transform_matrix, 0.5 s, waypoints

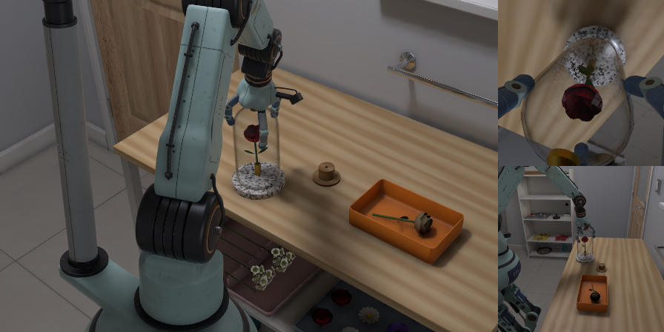R 444 253 175, 11 20 -97, -99 10 -9, 102, tips 0 -61 147, 50 28 147, -50 30 147. Base. Camera -596 -704 1134, 58 55 -61, 66 -75 -5
matrix: -0.075 -0.991 0.108 0.444 -0.976 0.095 0.197 0.253 -0.206 -0.091 -0.974 0.175; gripper: 0.102; thumb: 0.000 -0.061 0.147; index: 0.050 0.028 0.147; middle: -0.050 0.030 0.147
base: 0.000 0.000 0.000

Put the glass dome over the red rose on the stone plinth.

matrix: -0.074 -0.991 0.109 0.444 -0.976 0.094 0.197 0.253 -0.206 -0.092 -0.974 0.160; gripper: 0.087; thumb: 0.000 -0.048 0.147; index: 0.033 0.018 0.146; middle: -0.034 0.021 0.146
